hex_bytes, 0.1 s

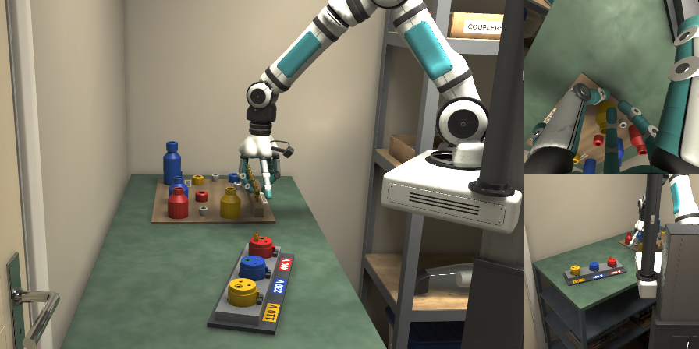R 5 458 1484, -2 100 -1, -100 -2 6, 21, tips 0 -19 146, 112 -37 129, 11 15 146, -11 15 146, -113 -37 129. Base. Camera 581, 1 27 96, 100 -4 0

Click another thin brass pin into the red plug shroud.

69B8178118108057FBDDD800800800800800800800800800800800800800800800800800800
